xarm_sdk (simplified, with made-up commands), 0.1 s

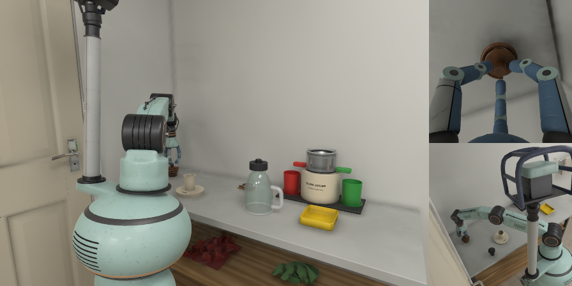R 533 443 85, 1 1 -100, 86 51 1, 31, tips 0 -23 147, 21 12 146, -20 12 146. Base. Camera -549 -637 449, 80 57 -17, 58 -82 -2
arm.set_servo_cartesian([533.3, 443.1, 84.5, 179.5, -0.1, 120.4])
arm.set_gripper_position(183)
arm.move_thumb(0.0, -22.5, 146.7)
arm.move_index(20.7, 12.1, 146.2)
arm.move_middle(-20.1, 12.1, 146.4)
base.move(0.0, 0.0, 0.0)

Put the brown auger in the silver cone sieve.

arm.set_servo_cartesian([533.3, 443.2, 69.5, 179.4, -0.1, 120.4])
arm.set_gripper_position(134)
arm.move_thumb(0.0, -17.5, 146.7)
arm.move_index(16.7, 10.1, 146.2)
arm.move_middle(-16.1, 9.1, 146.4)
